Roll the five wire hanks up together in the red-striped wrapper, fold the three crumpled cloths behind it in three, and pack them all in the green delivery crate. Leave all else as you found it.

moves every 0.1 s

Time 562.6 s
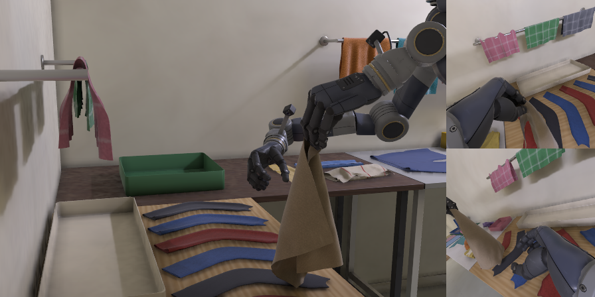C511 R532573541531547417408493462035t515522624i521572625m504572625r487572622l472574609e617545595 L541535470474589537595517526000t514460625i523451625m504452626r487453622l472451609e635544432

hold
hold
hold
hold
hold
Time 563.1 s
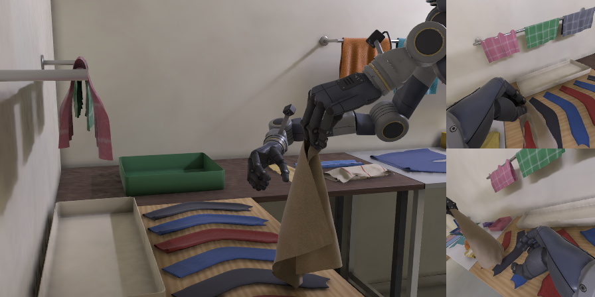C511 R532573541531547417408493462035t515522624i521572625m504572625r487572622l472574609e617545595 L541535470474589537595517526000t514460625i523451625m504452626r487453622l472451609e635544432

hold
hold
hold
hold
hold
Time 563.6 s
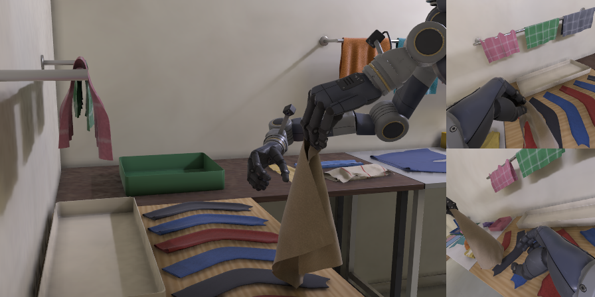C511 R532573541531547417408493462035t515522624i521572625m504572625r487572622l472574609e617545595 L541535470474589537595517526000t514460625i523451625m504452626r487453622l472451609e635544432

hold
hold
hold
hold
hold
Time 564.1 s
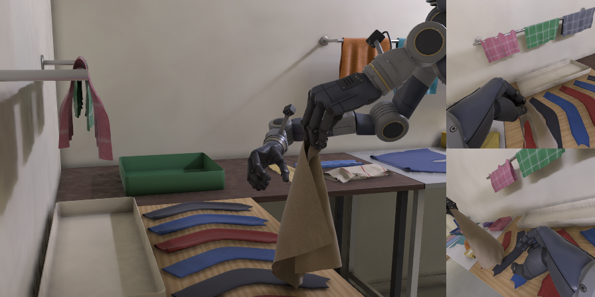C511 R532573541531547417408493462035t515522624i521572625m504572625r487572622l472574609e617545595 L541535470474589537595517526000t514460625i523451625m504452626r487453622l472451609e635544432

hold
hold
hold
hold
hold
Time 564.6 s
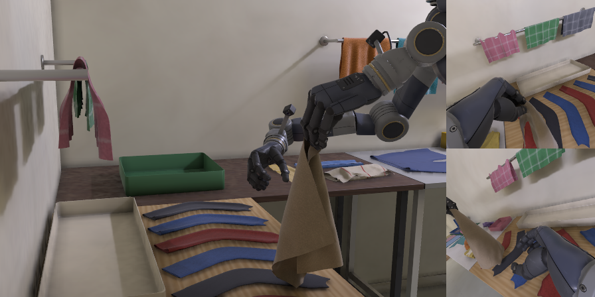C511 R532573541531547417408493462035t515522624i521572625m504572625r487572622l472574609e617545595 L541535470474589537595517526000t514460625i523451625m504452626r487453622l472451609e635544432

hold
hold
hold
hold
hold
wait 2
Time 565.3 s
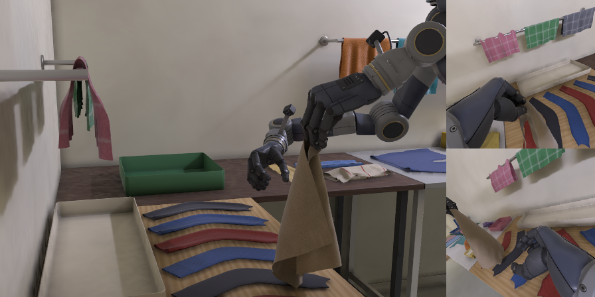C511 R532573541531547417408493462035t515522624i521572625m504572625r487572622l472574609e617545595 L541535470474589537595517526000t514460625i523451625m504452626r487453622l472451609e635544432

R501499498500499499500 L502499501500506498500
R501499497 L503497502499512496500
R501498497500499500500 L504497501499514495500e490488487
R502499497500499500500 L504497501499514495500e490487487
R502498497500498500500 L504497502498514496500
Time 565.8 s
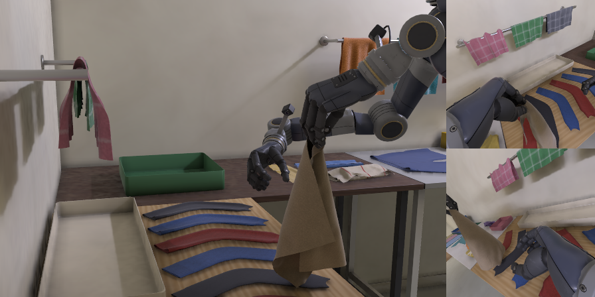C511 R532573540532547418408493460035t515522624i521572625m504572625r487572622l472574609e616545595 L542535471485591539599512509000t514460625i523451625m504452626r487453622l472451609e632540428

R502498497 L504496503498514496500
R501499497500499500500 L504497503499513495500
R501499496499499499500 L504497503499513495500
R501498496 L504497502499514496500
R502498497500499500500 L504497502499514496500
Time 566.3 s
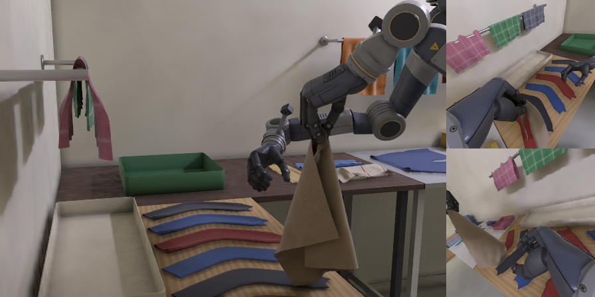C511 R532572538535546418409494458035t515522624i521572625m504572625r487572622l472574609e615545594 L544533472505593537598503481000t514460625i523451625m504452626r487453622l472451609e626534424

R502498497500498500500 L504497503498514496500
R502498497 L504497504497514496500
R501499497500499500500 L504497503497514496500
R501499497500499500500 L504497503497514497500
R502498497500498500500 L504497503497513497500
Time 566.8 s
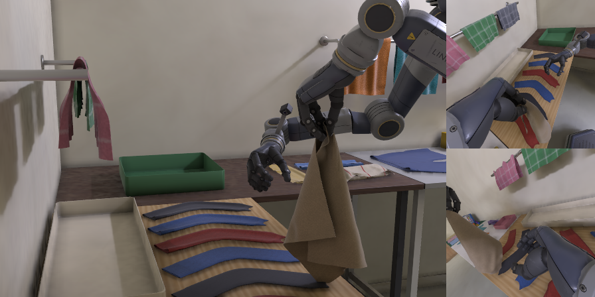C511 R533572537537546419410494456035t515522624i521572625m504572625r487572622l472574609e613544594 L546532474521593529589494456000t514460625i523451625m504451626r487453622l472451609e619526424

R502498497 L504497503497513496500
R501499497500499499500 L505497504497514496500
R501499497500499499500 L505497504497514497500
R502498497500499500500 L504497503497514497500
R502498496500499500500 L504497503496514497500
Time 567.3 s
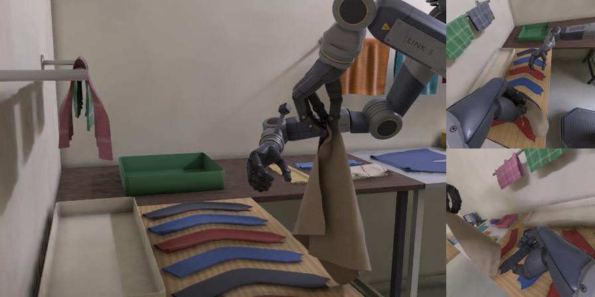C511 R533571535539545420412495454035t515522624i521572625m504572625r487572622l472574609e612544594 L548531475533593517575485435000t513460625i523451625m504451626r487453622l472451609e612519425

R502499496500498500500 L505497504496514497500
R501499497 L505497504496514498500
R501498497500499500500 L505497504496514498500
R502498497499499499500 L506497504496514499500
R502498497 L506497503495513499500
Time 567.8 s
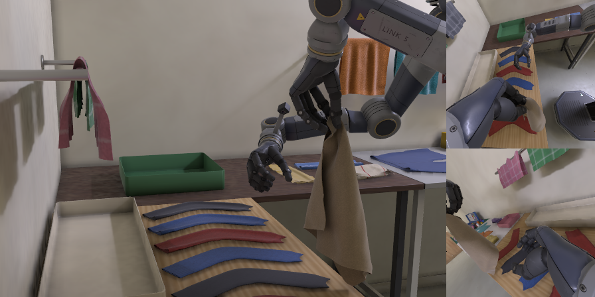C511 R533571534542544421413496451035t515522624i521572625m504572625r487572622l472574609e611543594 L551529477539592500554477419000t513459625i523451625m504451626r487453622l472451609e606512429

R501498497500499500500 L505497503495513498500
R501498496500498500500 L505497504496514498500e490484507
R502499496 L505497504496514499500
R502499497500499500500 L506498503495514499500e492484506
R502498497500499500500 L506498504496515499500e492482505
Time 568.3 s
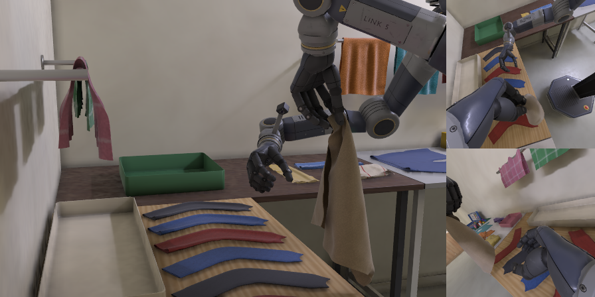C511 R533571532544544421414496450035t515522624i521572625m504572625r487572622l472574609e609543593 L553528478539590483534469411000t513459625i523451625m504451626r487453622l472451609e601505433

R502498497500498500500 L504498502496516500500e493481504
R502498496 L503498501497517501500e493482505
R501498495500499499500 L503499501497517501500e495482504
R501499495500498499500 L503500501497517501500e495483505
R502499496 L503499501498518502500
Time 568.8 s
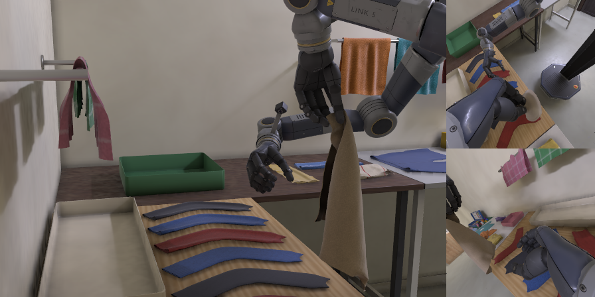C511 R534570530546543423415497447035t515522624i521572625m504572625r487572622l472574609e607542593 L554528479531589466505462408000t513459625i523451625m504451626r487453622l472451609e598495435

R502498496500499500500 L503499500498518502500e496488506
R502498496500498500500 L503499500497518502500e497486505
R502498496 L503499500497518502500e496485506
R501498496500499499500 L503500501498517501500e497485505
R501498496499499499500 L503500500499517501500
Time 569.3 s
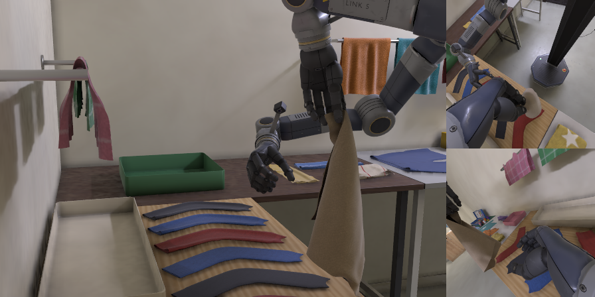C511 R534570528549543424417497445035t515522624i521572625m504572625r487572622l472574609e606541593 L554528479512587453473457414000t513459625i523451625m504451626r487453622l472451609e596488437

R502498496499498500500 L503499499499517501500e497489505
R502498495500498500500 L503499500499517501500e498487504
R502498495 L503500500499517501500e497486504
R502499496500499499500 L503500499499517501500e499488503
R502499496500498499500 L503499499498517501500
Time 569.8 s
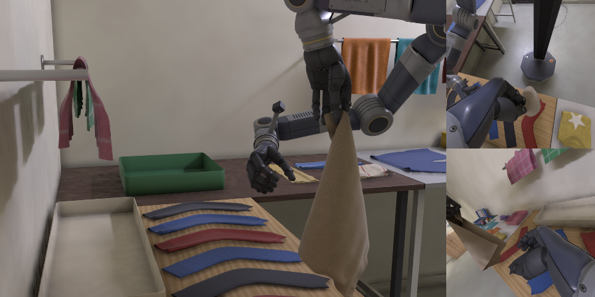C511 R534569527551542425418497443035t515522624i521572625m504572625r487572622l472574609e604541592 L554528479496586450450455426000t513459625i523451625m504451626r487453622l472451609e596482438

R502498496500498500500 L503499499498516500500e499490505
L503499499499510500500
hold
R501499499
hold
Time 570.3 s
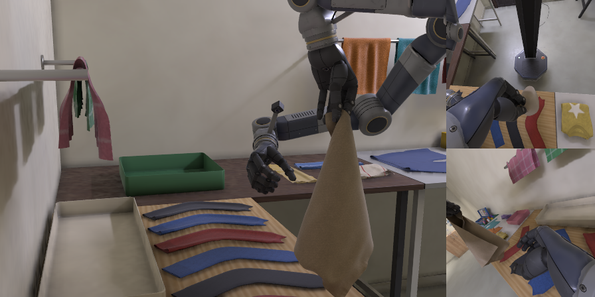C511 R534569526553541426420498441035t515522624i521572625m504572625r487572622l472574609e603541592 L554528479486585449437453438000t513459625i523451625m504451626r487453622l472451609e596479439

hold
hold
hold
hold
hold
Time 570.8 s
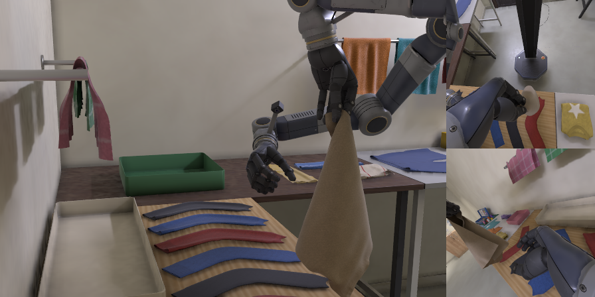C511 R534569525553542426419498441035t515522624i521572625m504572625r487572622l472574609e603541592 L554528479486585449437453438000t513459625i523451625m504451626r487453622l472451609e596479439

hold
hold
hold
hold
hold
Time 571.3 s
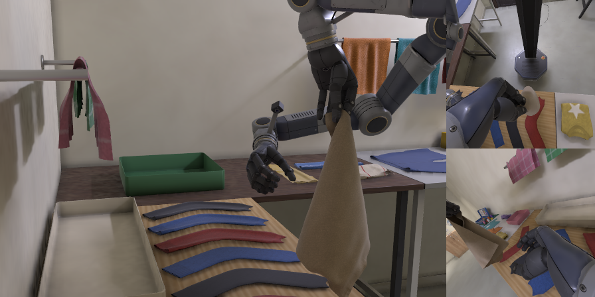C511 R534569525553542426419498441035t515522624i521572625m504572625r487572622l472574609e603541592 L554528479486585449438453438000t513459625i523451625m504451626r487453622l472451609e596479439

hold
hold
hold
hold
hold
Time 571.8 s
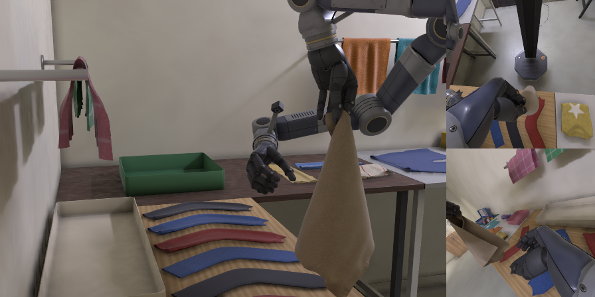C511 R534569525553542426419498441035t515522624i521572625m504572625r487572622l472574609e603541592 L554528479486585449438453438000t513459625i523451625m504451626r487453622l472451609e596479439

hold
hold
hold
hold
hold
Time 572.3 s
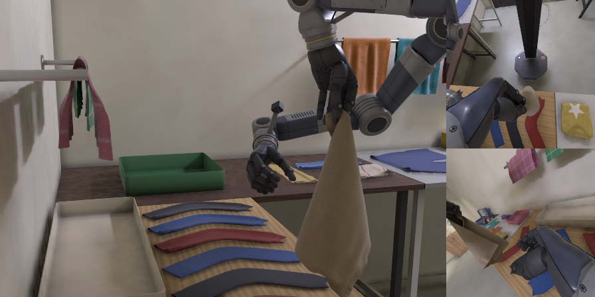C511 R534569525553542426419498441035t515522624i521572625m504572625r487572622l472574609e603541592 L554528479486585449438453438000t513459625i523451625m504451626r487453622l472451609e596479439

hold
hold
hold
hold
hold
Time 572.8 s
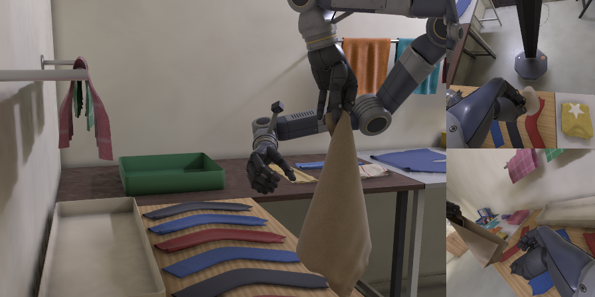C511 R534569525553542426419498441035t515522624i521572625m504572625r487572622l472574609e603541592 L554528479486585449438453438000t513459625i523451625m504451626r487453622l472451609e596479439

hold
hold
hold
hold
hold
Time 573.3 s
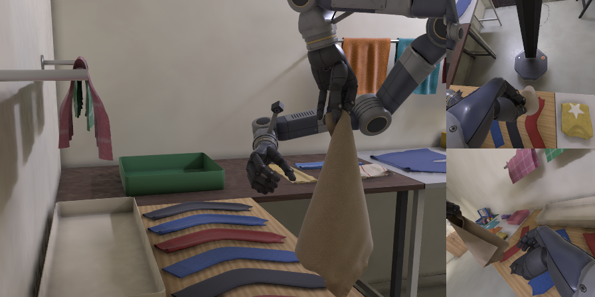C511 R534569525553542426419498441035t515522624i521572625m504572625r487572622l472574609e603541592 L554528479486585449438453438000t513459625i523451625m504451626r487453622l472451609e596479439

hold
hold
hold
hold
hold
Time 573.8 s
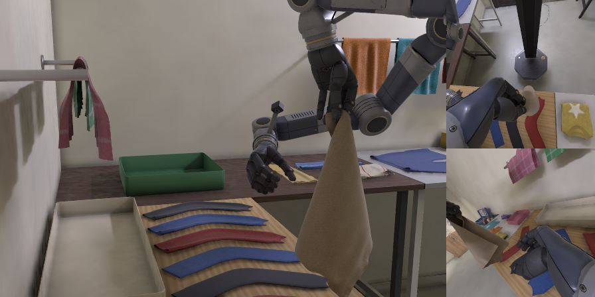C511 R534569525553542426419498441035t515522624i521572625m504572625r487572622l472574609e603541592 L554528479486585449438453438000t513459625i523451625m504451626r487453622l472451609e596479439

hold
hold
hold
hold
hold
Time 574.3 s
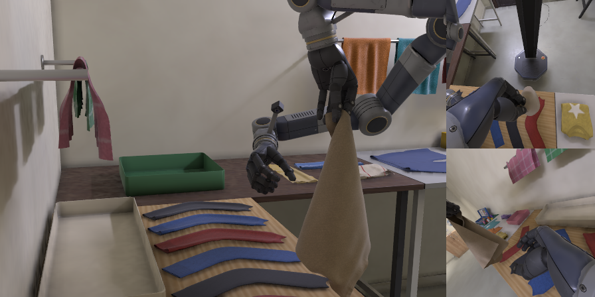C511 R534569525553542426419498441035t515522624i521572625m504572625r487572622l472574609e603541592 L554528479486585449438453438000t513459625i523451625m504451626r487453622l472451609e596479439

hold
hold
hold
hold
hold
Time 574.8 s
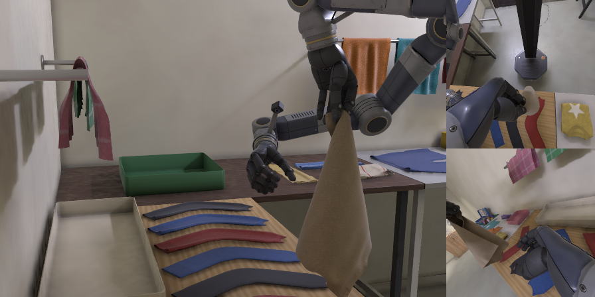C511 R534569525553542426419498441035t515522624i521572625m504572625r487572622l472574609e603541592 L554528479486585449438453438000t513459625i523451625m504451626r487453622l472451609e596479439

hold
hold
hold
hold
hold
R502499498500499500500 L502500499500508501500
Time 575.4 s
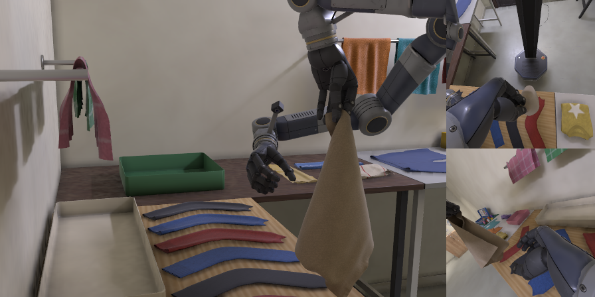C511 R534569525553542426419498441035t515522624i521572625m504572625r487572622l472574609e603541592 L554528479486585449438453438000t513459625i523451625m504451626r487453622l472451609e596479439

R502498496 L503500499500515501500e501494499
R502498495500499500500 L503499499500517501500e500488501
R502498496500498499500 L503499499500517501500
R502498496500498499500 L503499499499517501500
R501498495 L503499498499517501500e501491499
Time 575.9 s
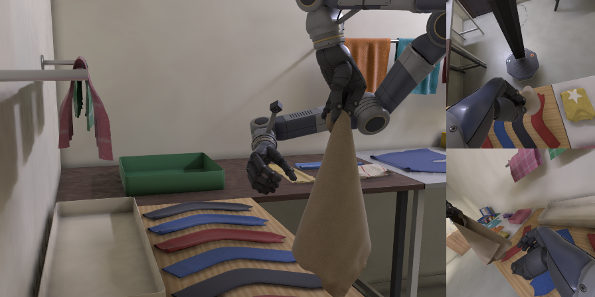C511 R535569524556541428421499438035t515522624i521572625m504572625r487572622l472574609e602540591 L554528479470584455423451460000t513459625i523451625m504451626r487453622l472451609e596476438

R502499495499498500500 L503500499500517501500e502486498
R502498496 L503499498500517501500
R502498496500498499500 L503499498500517500500
R502499496 L502499498500517499500
R501499496500499500500 L502500498500517498500e501497499
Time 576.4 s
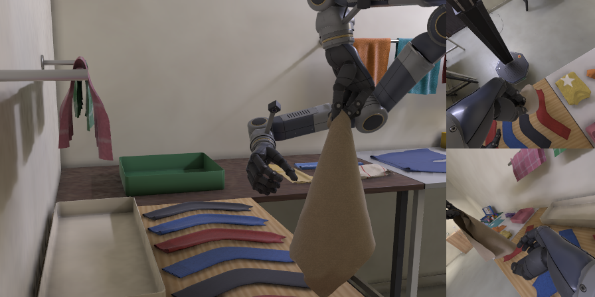C511 R535568522558540429423499436035t515522624i521572625m504572625r487572622l472574609e600539590 L554528479457584467414451487000t513459625i523451625m504451626r487453622l472451609e597472436

R501498495500498500500 L502500498500517499500
R502497495 L502499498500518499500
R502498496500499500500 L502499498500517499500
R502499496500498500500 L502499498500517499500
R502498496 L502499498500517499500
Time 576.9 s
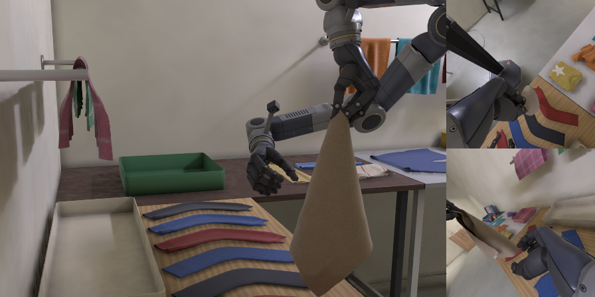C511 R535568520560539431425499434035t515522624i521572625m504572625r487572622l472574609e598538588 L554528479451585481413452512000t513459625i523451625m504451626r487453622l472451609e598471434

R502498496500499499500 L501499498500515499500
R502499496500499499500 L502499498499512498500e501496499
R502498496 L502499498499511498500
R502498497499499500500 L501500499499511499500
R502499497499498500500 L501500499500511499500
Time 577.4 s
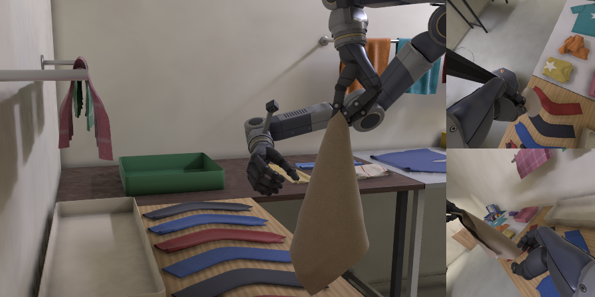C511 R536567518562538432426499432035t515522624i521572625m504572625r487572622l472574609e597537587 L554528479450586494419455537000t513459625i523451625m504451626r487453622l472451609e599469432

R501498497500498500500 L501499498500511499500
R501498496 L501499498499511499500
R502498496500499500500 L502499499499512499500
R502499497500499499500 L502499499499512499500
R501498497500499499500 L501499499500510499500
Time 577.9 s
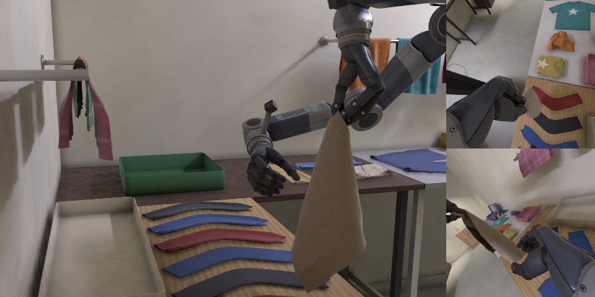C511 R536567516565538434428500430035t515522624i521572625m504572625r487572622l472574609e595536586 L554528479451587504428457554000t513459625i523451625m504451626r487453622l472451609e600469431

R502499498500499500500 L501499499500506499500e501497499
R502499499
hold
hold
hold
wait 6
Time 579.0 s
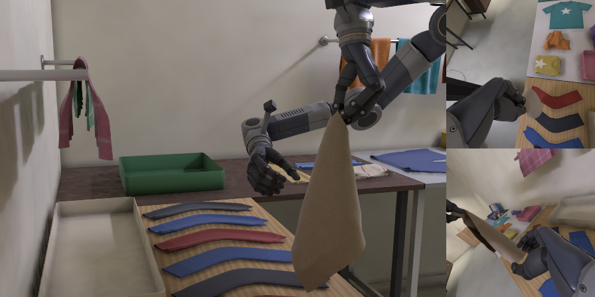C511 R536567516565538434429500430035t515522624i521572625m504572625r487572622l472574609e594536586 L554528479452588506430458558000t513459625i523451625m504451626r487453622l472451609e600468431

R504500499499502500500t500502500i500499500r500497500l500497500
R507501498498503499500t500506499i500497499m500499500
R511502496497506497500t500503500i500497500m500497500
R515503495496509496500t500504499i500498500m500499500
R520504494494511496500t501510498i500495499m500498499
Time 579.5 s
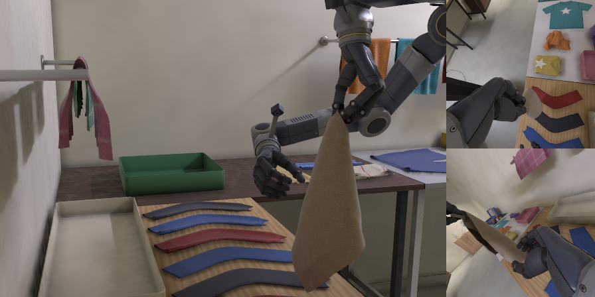C511 R539568514560532427423500436028t515526624i521569625m504570625r487569622l472571609e603542587 L554528479453588506430458558000t513459625i523451625m504451626r487453622l472451609e600468431

R522505493494512496500t500501500i500499500m500499500e540523498
R522505491494512496500t500505499i500497500m500498500e541521494
R521504489493512496500t499494502i500502501m500499501
R519504488493511496500t499495501
R516504486494510497500 L501500499
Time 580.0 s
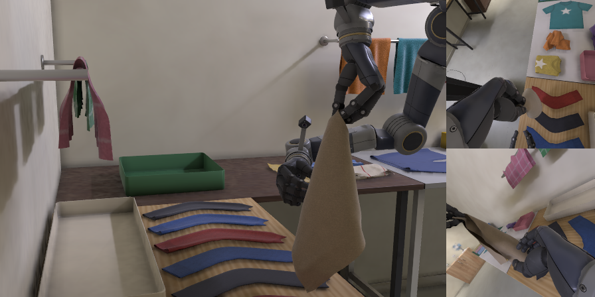C511 R550570509544518412411500455025t515528624i521567625m504568625r487569622l472571609e626553581 L554528479452588506430458558000t513459625i523451625m504451626r487453622l472451609e600468431

R514503485495509498500
R514503485495508498500
R512503486496507498500
R510502488497506499500
R508501492497504499500
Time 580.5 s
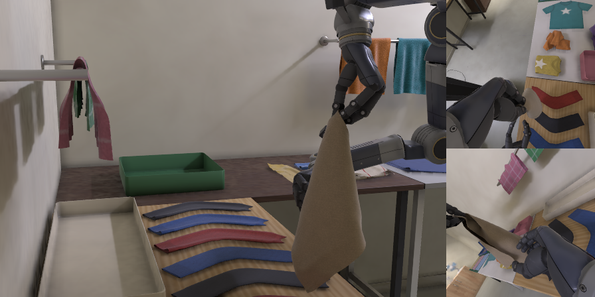C511 R555571501531509405405500469027t514526624i521568626m504568626r487569622l472571609e640557569 L554528478452588506430458558000t513459625i523451625m504451626r487453622l472451609e600468431

R505500494498502499500
hold
hold
hold
R502499500
